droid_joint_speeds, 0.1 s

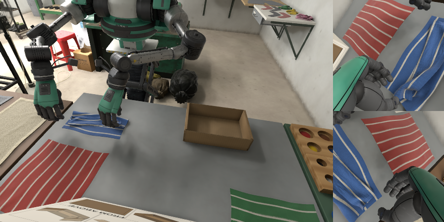R joints 72 26 -60 77 55 -80 19, 603 -94 872, -24 -12 -96, 89 38 -26, 30, tips 15 24 124, 21 70 125, 4 69 125, -12 70 122, -28 72 109. L joints 80 36 -74 85 66 -73 24, 582 118 869, -24 10 -97, -89 38 26, 30, tips 15 -24 124, 21 -69 125, 4 -69 125, -13 -70 122, -28 -72 109. Torso joints 229. Base. Camera 1071 385 1357, -76 -10 -65, -18 98 5

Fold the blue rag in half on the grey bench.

[-0.02, 0.09, 0.05, 0.13, -0.02, 0.08, -0.01, 0.69, 0.000, 0.000, 0.000, 0.000, 0.000, 0.000, 0.000, 0.000, 0.000, 0.000, 0.000, 0.000, 0.000, 0.000, 0.000, -0.01, 0.09, 0.06, 0.08, -0.02, 0.10, -0.03, 0.68, 0.000, 0.000, 0.000, 0.000, 0.000, 0.000, 0.000, 0.000, 0.000, 0.000, 0.000, 0.000, 0.000, 0.000, 0.000, 0.000, 0.000, 0.000, 0.00]
